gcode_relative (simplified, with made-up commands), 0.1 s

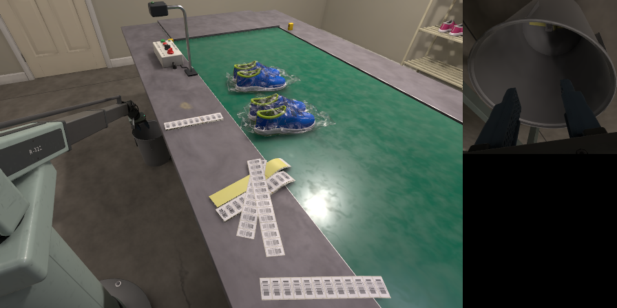R 436 1006 333, 25 25 -93, -96 17 -21, 47. Camera 409 -478 1339, 30 68 -67, 91 -40 1

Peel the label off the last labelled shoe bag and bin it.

G91 G1 X-8.3 Y-16.2 Z14.4 A-0.4 B0.6 C-0.1 S47.1
